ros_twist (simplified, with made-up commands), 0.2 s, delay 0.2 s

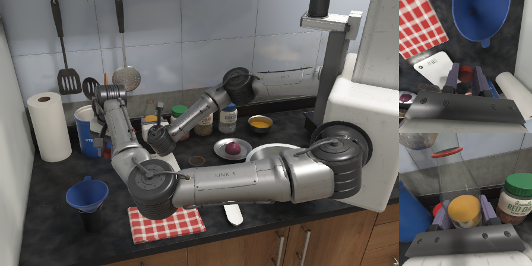R 709 -117 113, 67 -73 -11, -73 -68 1, 53. L 644 215 208, 12 7 -99, 98 17 13, 28. Base. Camera 26 929 849, 36 -77 -54, -90 -43 1

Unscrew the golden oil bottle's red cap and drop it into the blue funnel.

right_twist: {linear: {x: 0.038, y: -0.084, z: -0.050}, angular: {x: 0.00, y: 0.00, z: -0.09}}
right_gripper: {position: 0.048}
left_twist: {linear: {x: -0.002, y: 0.168, z: -0.047}, angular: {x: 0.06, y: -0.10, z: -0.09}}
left_gripper: {position: 0.000}
cmd_vel: {linear: {x: 0.000, y: 0.000}, angular: {z: 0.00}}
